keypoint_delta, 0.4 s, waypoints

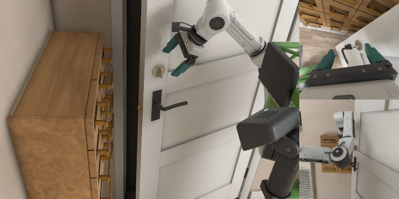R 99 498 980, -53 81 23, -28 -43 86, 94. Camera 1748, 2 56 83, 100 -4 0

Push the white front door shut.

R496498516503505516506496512
